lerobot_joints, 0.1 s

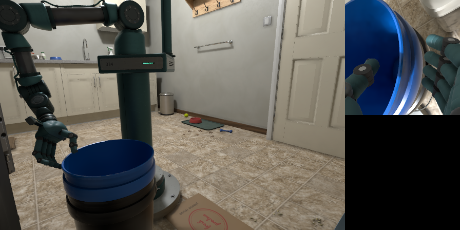R joints 51 92 104 -50 1 18, 443 -113 452, 47 63 -61, 39 -77 -50, 60, tips 0 -41 145, 35 37 147, 12 37 147, -12 37 147, -35 37 147. Camera 985 347 724, -97 -14 -22, -14 99 -2
{"j1.pos": 50.5, "j2.pos": 91.9, "j3.pos": 103.9, "j4.pos": -50.1, "j5.pos": 0.8, "j6.pos": 18.5, "grip.pos": 48, "thumb_x.pos": 0.0, "thumb_y.pos": -41.5, "thumb_z.pos": 144.7, "index_x.pos": 34.5, "index_y.pos": 36.7, "index_z.pos": 146.6, "middle_x.pos": 11.5, "middle_y.pos": 36.7, "middle_z.pos": 146.6, "ring_x.pos": -11.5, "ring_y.pos": 36.7, "ring_z.pos": 146.6, "little_x.pos": -34.5, "little_y.pos": 36.7, "little_z.pos": 146.6}

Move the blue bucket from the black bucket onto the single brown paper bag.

{"j1.pos": 49.8, "j2.pos": 95.1, "j3.pos": 100.8, "j4.pos": -50.2, "j5.pos": 0.0, "j6.pos": 18.9, "grip.pos": 41, "thumb_x.pos": 0.0, "thumb_y.pos": -36.5, "thumb_z.pos": 144.7, "index_x.pos": 34.5, "index_y.pos": 31.6, "index_z.pos": 146.6, "middle_x.pos": 11.5, "middle_y.pos": 31.7, "middle_z.pos": 146.6, "ring_x.pos": -11.5, "ring_y.pos": 31.7, "ring_z.pos": 146.6, "little_x.pos": -34.5, "little_y.pos": 31.7, "little_z.pos": 146.6}
